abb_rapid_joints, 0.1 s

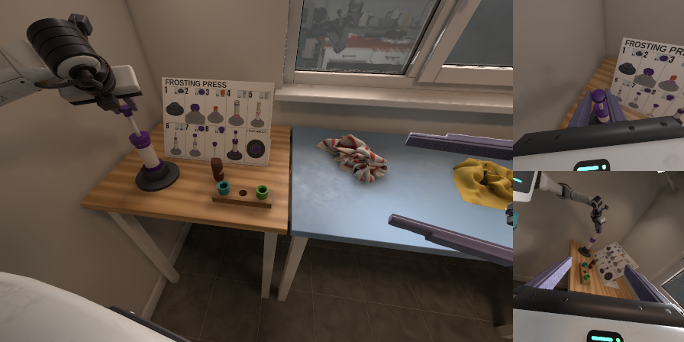R joints 21 39 4 120 -69 74 -64, 416 -120 293, 20 97 -15, 90 -12 43, 128. L joints 97 82 -80 116 -131 92 73, 498 534 268, 54 54 -64, 71 -71 0, 32. Torso joints 383. Base. Camera 147 27 498, 69 25 -68, 34 -94 0
T_ROB_R: MoveAbsJ [20.8,38.7,3.9,119.6,-68.6,73.8,-64.1], vmax, fine, tool0;
T_ROB_R: g_MoveTo 128.0;
T_ROB_L: MoveAbsJ [96.7,82.4,-80.4,116.3,-130.7,91.7,72.7], vmax, fine, tool0;
T_ROB_L: g_MoveTo 31.9;
Set_torso [383.2];
Set_base [0.0,0.0,0.0];

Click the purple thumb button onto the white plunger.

T_ROB_R: MoveAbsJ [21.0,38.8,3.9,119.6,-68.6,73.8,-63.9], vmax, fine, tool0;
T_ROB_L: MoveAbsJ [96.9,82.1,-80.0,115.7,-130.2,92.1,72.0], vmax, fine, tool0;
T_ROB_L: g_MoveTo 23.2;
